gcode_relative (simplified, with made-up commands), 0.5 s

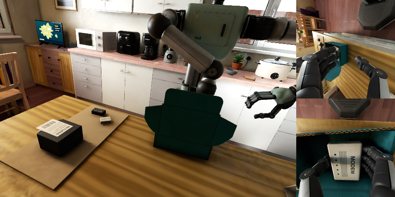R 464 27 874, 0 -7 -100, -12 99 -7, 74, tips 0 -47 145, 23 45 146, 0 45 147, -23 44 147. L 352 269 1018, 0 -70 -71, 0 71 -70, 49, tips 0 34 145, 23 -33 146, 0 -33 146, -23 -33 147. Base. Camera 1094 13 1313, -86 -29 -43, -36 93 9

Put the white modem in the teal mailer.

T1 G91 G1 X-0.3 Y-0.3 Z-26.8 A0.0 B0.0 C0.0 S59.6
T2 G91 G1 X-0.3 Y0.4 Z0.0 A0.0 B0.0 C0.0 S49.7
